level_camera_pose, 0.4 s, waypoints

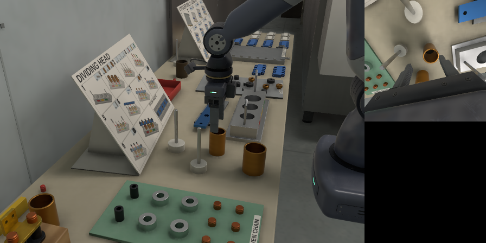R 91 442 863, 1 100 0, 28 0 96, 68. Base. Camera 551, 0 46 89, 100 1 0
R523611466501600500528500596068 B500500500

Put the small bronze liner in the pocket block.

R524615469
